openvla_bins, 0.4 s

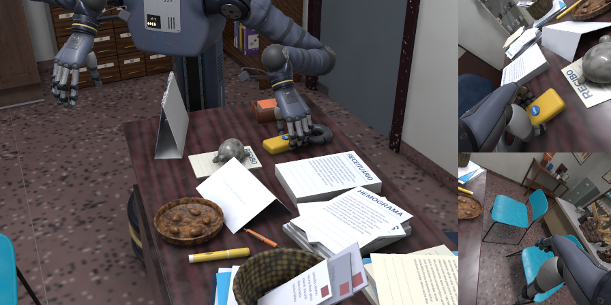R -346 -145 1352, 4 86 51, -38 49 -79, 96, tips 15 -12 123, 21 106 124, 4 106 125, -13 107 122, -28 104 102. L 156 -33 1507, 4 86 51, -38 -46 80, 46, tips 16 -16 125, 20 -77 125, 4 -76 125, -13 -76 122, -28 -73 109. Camera 1527, -4 -86 -51

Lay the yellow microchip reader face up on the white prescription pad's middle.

128 128 128 128 128 128 255 128 128 128 128 128 128 128 128 128 128 128 128 128 128 128 128 98 107 128 131 130 82 127 128 127 128 128 128 128 128 128 128 128 128 128 129 128
